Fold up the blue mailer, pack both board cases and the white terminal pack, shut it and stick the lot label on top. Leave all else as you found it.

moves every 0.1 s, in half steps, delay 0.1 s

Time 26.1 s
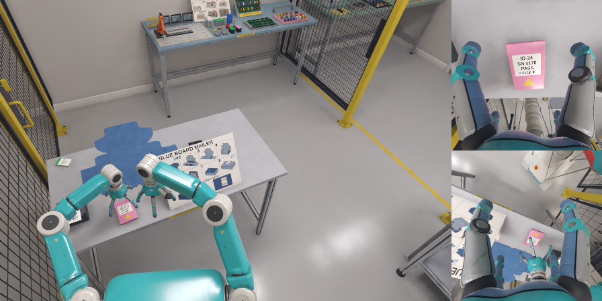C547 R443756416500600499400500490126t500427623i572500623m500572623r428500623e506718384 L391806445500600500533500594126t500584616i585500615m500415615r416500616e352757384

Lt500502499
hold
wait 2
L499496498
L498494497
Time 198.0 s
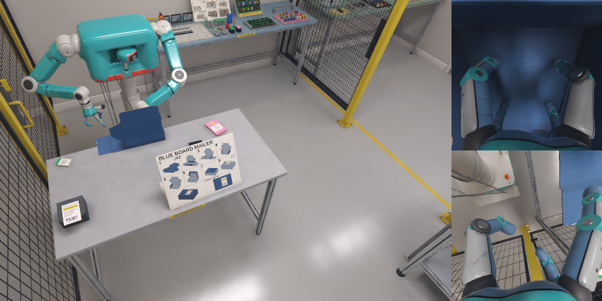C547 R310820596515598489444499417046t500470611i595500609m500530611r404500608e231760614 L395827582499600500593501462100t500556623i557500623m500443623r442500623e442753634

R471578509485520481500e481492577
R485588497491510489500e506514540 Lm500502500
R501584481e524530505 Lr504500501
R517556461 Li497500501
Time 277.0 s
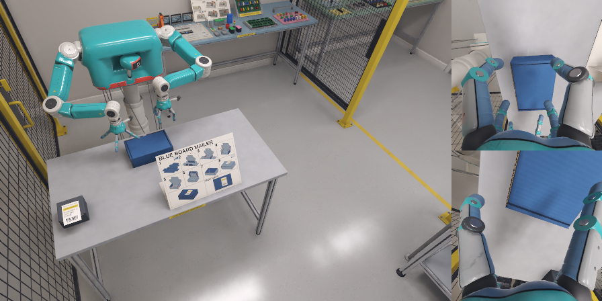C547 R372796539500600499501499400126t500418617i599500605m500598607r401500605e298744542 L430773568501600499592499461098t500556623i555500623m500445623r444500623e480723619

R587518529500528500500i488500508r510500507 L548456516494534494500
R587518529499528498500i488500508m500500499r512500508 L550456515494534494500
R585520528499528498500m500502497 L550456515494534494500
R581524526499526498500i495500504m500514486r503500502 L548456516495534496500
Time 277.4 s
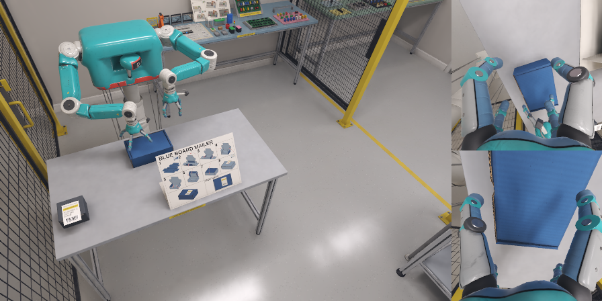C547 R389800544500600500482500402126t500417617i588500613m500590614r410500612e317747546 L440766570503600494581494442099t500556623i556500623m500444623r443500623e487716626

R567530524499520498500t500504502i495500503m500511490r506500503 L548456516495534496500
R545540518499510498500t500518507i475500509m500493505r526500510 L548458516494534494500
R522540511t500500499i499500500m500506494r502500501 L536466512495526496500
R507530505m500496502r497500499 L517482506
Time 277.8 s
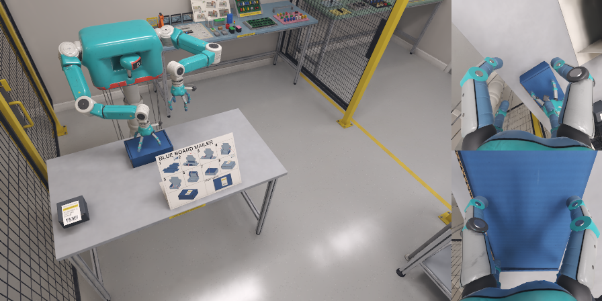C547 R404808549500600500468499405126t500426621i573500621m500594610r426500621e331750553 L452756574505599488561488422099t500556623i556500623m500444623r443500623e494710635

R501518502t500490495m500496501
Rm500492505 L498498501
Rm500489507
Rt500508505i488500506m500491506r513500506
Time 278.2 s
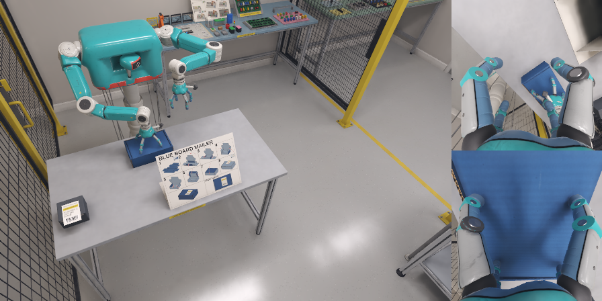C547 R405811549501600499468499405126t500418617i581500617m500590612r418500617e332751555 L453755574505599488559487421099t500556623i556500623m500444623r443500623e495709637

Rt500518507i474500509m500480510r528500509
R498504501t500519507i470500509m500478509r530500509
R496510500t500511504i481500506m500486505r518500506
Rt500501501i492500503m500491503r507500502
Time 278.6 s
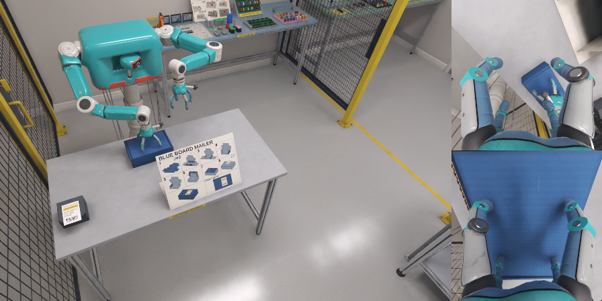C547 R405810549502600499468500405126t500430622i571500622m500572622r430500623e332751555 L453755574505599488559487421099t500556623i556500623m500444623r443500623e495709637

Rt500496499i499500501m500499501r501500500
R491516496500492504500t500493498i502500500m500502500r497500499
R484514488500476504500t500493497i505500498m500504499r494500498
R481512483502464503500t500494497i505500498m500506498r493500498
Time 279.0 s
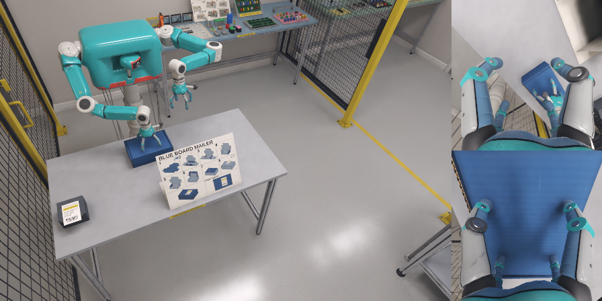C547 R405810549501600498472499404126t500426622i573500622m500571622r429500622e332751554 L453755574505599488559487421099t500556623i556500623m500444623r443500623e495709637

R480512481502460503500t500496498i504500498m500506498r494500498
R480510481502460503500t500497499i503500499m500505498r495500498
R480508481504460503500t500498499i502500499m500504498r497500498
R480508481504460503500
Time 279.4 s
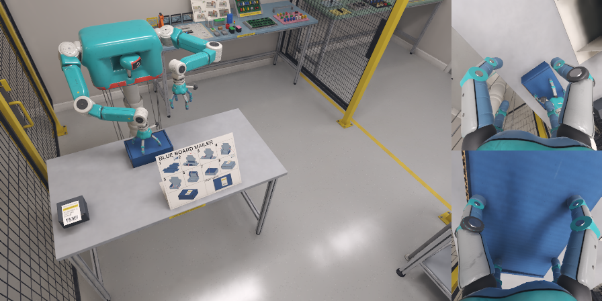C547 R401811545501600498499498400126t500419618i581500618m500578620r421500620e330749552 L453755574505599488559487421099t500556623i556500623m500444623r443500623e495709637

R480508481502460503500m500502499r499500499
R480508484501458502500i498500501
R479508482501458502500
R479510482501460502500m500501499
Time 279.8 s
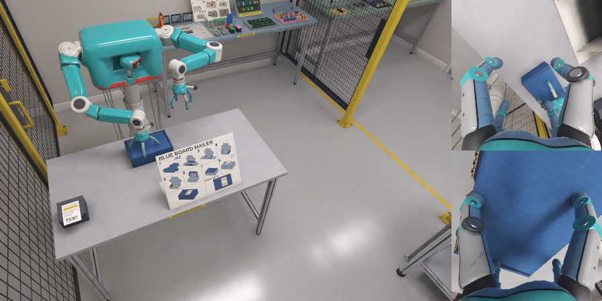C547 R398812542501600499528499404126t500417617i585500616m500580618r418500617e327748550 L453755574505599488560487421099t500556623i556500623m500444623r443500623e495709637

R480510481499460503500r500500501
R480510481498458501500t500501500
R479512482498458501500t500503502i493500504m500498502r504500502
R478512481499456503500t500504502i492500504m500496502r506500502
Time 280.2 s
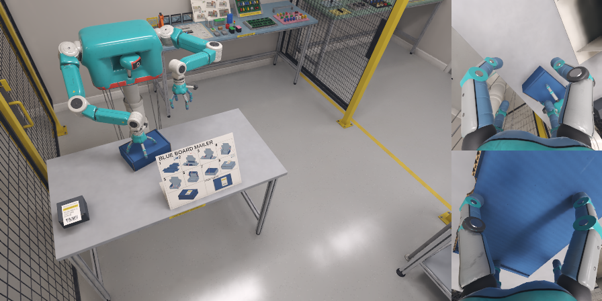C547 R396812538501600499552499415126t500417617i585500616m500581618r418500618e325746548 L453755574505599488560487421099t500556623i556500623m500444623r443500623e495709637

R478512481499456503500t500506503i489500506m500493504r509500504
R479512480501456502500t500505502i490500505m500495502r507500503
R478512481499456503500t500504502i490500505m500498501r505500503
R478512481498458501500i492500505
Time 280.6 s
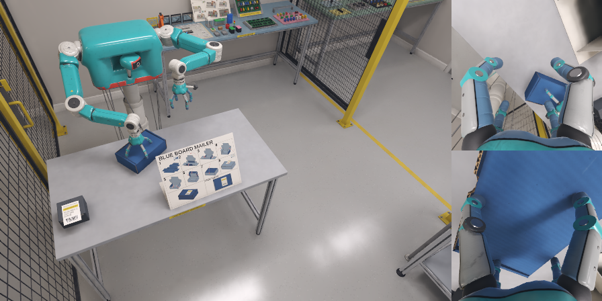C547 R392812534500600500574500433126t500419618i585500616m500575621r419500618e322744546 L453755574505599488560487421099t500556623i556500623m500444623r443500623e495709637

R479512482498458501500t500501501i493500504m500503499r503500502
R479512482498456501500i494500503m500504498r502500501
R479512482498456501500t500500501i494500503r501500500
R479512482499456503500t500500501i495500503m500503498
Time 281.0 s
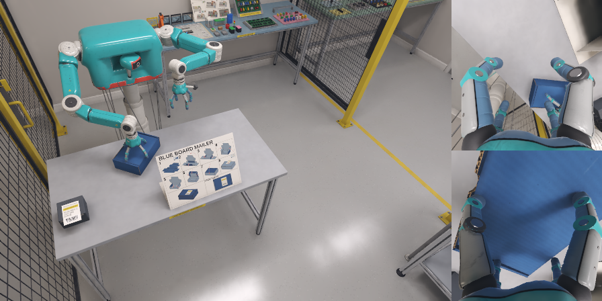C547 R389812531500600499590499456126t500419618i585500615m500578620r420500618e320743544 L453755574505599488560487421099t500556623i556500623m500444623r443500623e495709637

R480512481499456503500t500500499r500500501
R480512481498456501500t500500499m500502499
R480512481500456500500i495500503r499500500
R479512482500458500500
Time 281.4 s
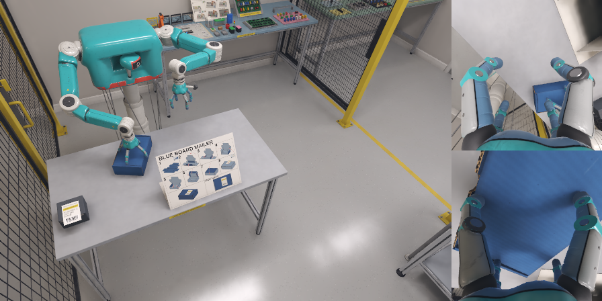C547 R386812527500600499599500484126t500418617i586500615m500580618r419500618e318741543 L453755574505599488560487421099t500556623i556500623m500444623r443500623e495709637

R479512482498458501500t500503502i492500505m500497502r504500502
R479512482499456503500t500505503i489500506m500493503r507500503
R480512484499456503500t500507503i485500507m500490504r510500504
R480514484500456500500t500504502i487500506m500494502r507500503
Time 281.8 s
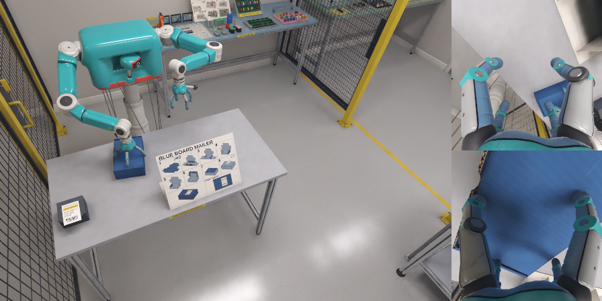C547 R383812523500600499599500512126t500420619i586500615m500577620r420500618e315740542 L453755574505599488559487421099t500556623i556500623m500444623r443500623e495709637

R482512485500456500500t500502501i490500506m500500501r505500503
R479514482500458500500t500514505i478500509m500498502r519500506
R479512482500458500500i479500509m500499501r518500506
R479514482500456500500t500512504i481500508m500498501r516500505
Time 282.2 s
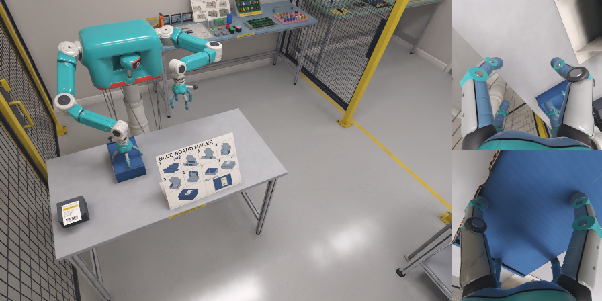C547 R380812520500600499592500539126t500425620i582500617m500578620r424500620e313738541 L453755574505599488560487421099t500556623i556500623m500444623r443500623e495709637

R477518483501456502500t500507502i485500506m500497501r511500503
R476518481500456500500r508500503
R475516484500456500500t500502501i490500504m500494503
R475516484500456500500
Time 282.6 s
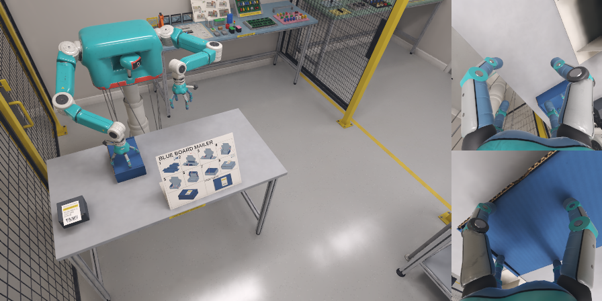C547 R377811516500600499578500563126t500434623i575500621m500582618r430500622e312737540 L453755574505599488560487421099t500556623i556500623m500444623r443500623e495709637

R476516481501456502500m500495503r505500502
R476514481501456502500
R476514481500456500500i494500502
R479514487500464500500
